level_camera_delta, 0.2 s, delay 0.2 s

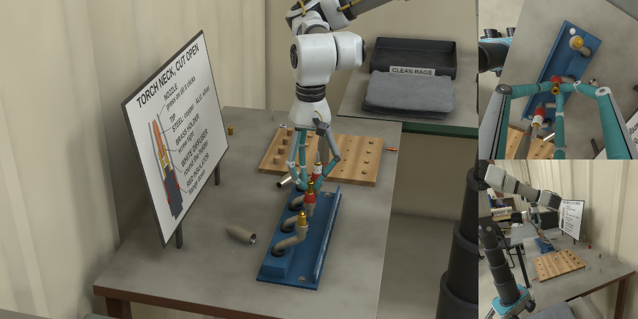R 130 702 1168, 0 100 0, -94 0 33, 7, tips 0 -16 198, 7 4 198, -3 5 198. Base. Camera 869, -1 48 88, 100 2 0

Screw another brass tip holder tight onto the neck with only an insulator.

R500499499500520501495t500513496i486493494m510485493 B500500500
